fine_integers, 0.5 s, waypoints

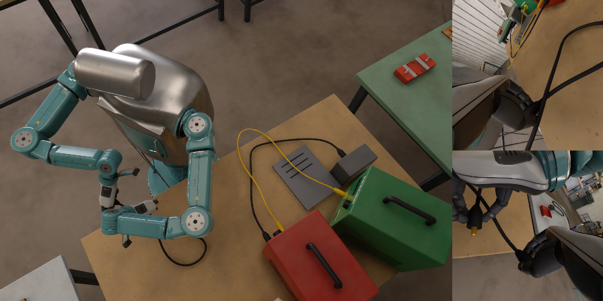R 389 18 120, -7 -22 -97, 97 22 -12, 18, tips 15 36 124, 20 70 125, 5 69 125. L 361 147 90, -8 -24 -97, 88 -47 4, 18, tips 13 -30 125, 20 -61 126, 4 -63 125. Base. Camera 486 575 1334, -36 -21 -91, -47 88 -1
38864,1768,12010,18835,23923,-3384,1805,1451,3638,12410,2039,6995,12461,468,6892,12528,36128,14742,8956,25367,15215,-2974,1771,1318,-2958,12466,2012,-6137,12572,391,-6322,12507,0,0,0

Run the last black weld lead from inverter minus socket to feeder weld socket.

40285,-875,15510,15941,24981,-3027,437,1528,5441,11716,2018,5725,12130,431,6326,12328,37483,14335,13956,22353,18243,362,279,1753,-5354,11671,1977,-4628,12017,468,-5614,12225,12,-7,-1
